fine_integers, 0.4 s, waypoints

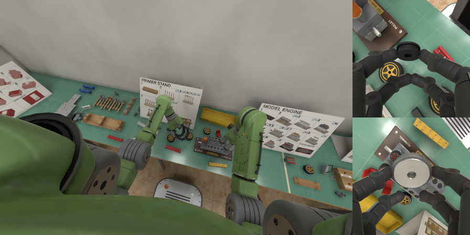R 401 -191 191, -1 -1 -100, -70 71 0, 47, tips 18 -30 147, 18 32 147, -18 18 145, -18 -18 144. L 415 61 105, -28 -51 -81, -72 67 -17, 25, tips 18 16 146, 18 -25 146, -18 -5 143, -18 6 143. Base. Camera 99 17 849, 50 13 -85, 26 -97 0
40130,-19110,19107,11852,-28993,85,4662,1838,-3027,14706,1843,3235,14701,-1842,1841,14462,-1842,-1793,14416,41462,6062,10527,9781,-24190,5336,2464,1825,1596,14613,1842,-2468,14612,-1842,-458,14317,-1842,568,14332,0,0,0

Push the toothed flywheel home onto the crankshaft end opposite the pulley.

40068,-19088,19179,11838,-28984,71,3176,1838,-2094,14505,1842,1946,14412,-1842,1810,14452,-1842,-1809,14463,41859,1180,7157,14763,-19995,9380,963,1825,-378,13679,1842,514,13382,-1842,1509,13148,-1842,-1400,13172,-4,8,0
